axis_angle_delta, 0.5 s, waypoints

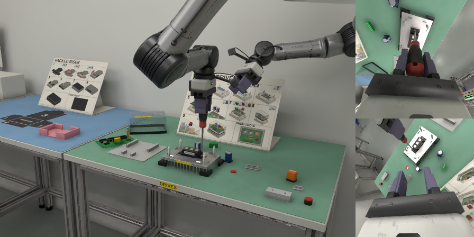R 428 -25 1107, -6 72 -69, 96 -14 -23, 42. L 390 151 1060, 0 0 -100, -56 83 0, 33. Base. Camera -542 782 1349, 83 -48 -28, -49 -87 1

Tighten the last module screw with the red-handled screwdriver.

right position: 0.0 0.0 0.0; rotation: -0.21 0.41 -0.89 0.2
left position: 0.0 -0.1 -0.3; rotation: 0.00 -0.01 -1.00 64.5; gripper: 2.0
base: 0.0 0.0 0.0
